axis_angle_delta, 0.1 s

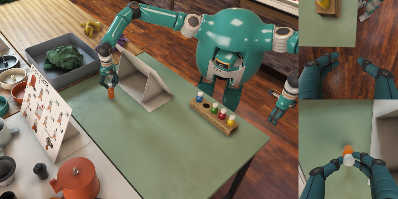R 417 -592 108, -2 0 -100, -85 53 2, 18, tips 0 -18 145, 12 18 147, -12 17 146. L 445 263 166, 0 0 -100, -84 55 0, 44, tips 0 31 146, 12 -30 146, -12 -30 147. Base. Camera 1381 -53 1052, -68 -22 -70, -31 95 1

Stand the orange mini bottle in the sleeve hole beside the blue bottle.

right position: 0.7 1.3 4.1; gripper: 0.4; thumb: 0.0 1.0 -0.4; index: 0.0 -0.9 -0.3; middle: 0.0 -0.7 -0.2
left position: 0.0 0.0 0.0; gripper: 4.4; thumb: 0.0 0.0 0.0; index: 0.0 0.0 0.0; middle: 0.0 0.0 0.0
base: 0.0 0.0 0.0
